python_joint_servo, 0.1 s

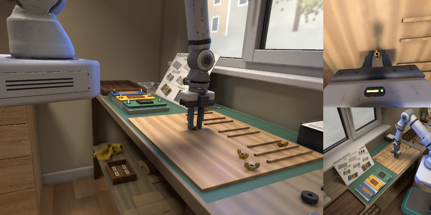R joints 21 54 115 -1 11 -94, 482 -161 25, -1 0 -100, 96 -27 0, 26. Torso joints 610. Base. Camera -95 -633 270, 64 73 -24, 76 -65 5
arm.servo_j([0.362, 0.941, 2.011, -0.024, 0.194, -1.641])
arm.gripper.move(0.026)
torso.move(0.610)
base.move(0.000, 0.000, 0.000)

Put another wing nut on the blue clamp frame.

arm.servo_j([0.362, 0.940, 2.011, -0.024, 0.195, -1.641])
arm.gripper.move(0.000)
